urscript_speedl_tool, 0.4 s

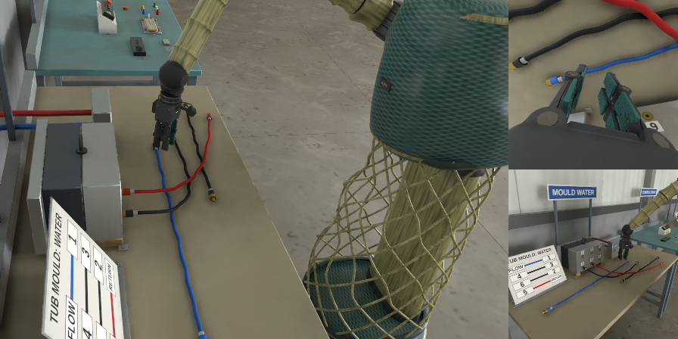R -191 822 1376, -10 100 1, -28 -1 -96, 32. Camera 925, 7 54 84, 99 -12 0

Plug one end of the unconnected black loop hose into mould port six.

speedl(in_tool([-0.049, -0.233, 0.018, 0.05, -0.01, 0.65]), a=5)
rq_move(182)
